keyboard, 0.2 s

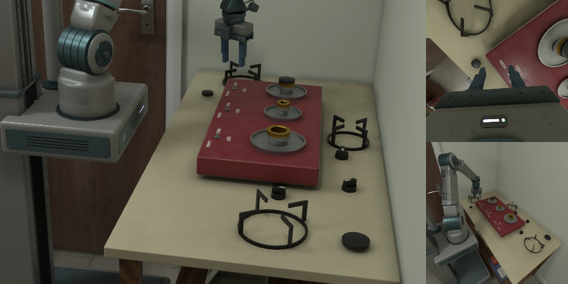R 84 674 2018, 4 100 4, 78 -1 -63, 51. Base. Camera 1627, 1 42 91, 100 -3 0

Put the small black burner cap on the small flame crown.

> a35 f18 w19 k1 j1
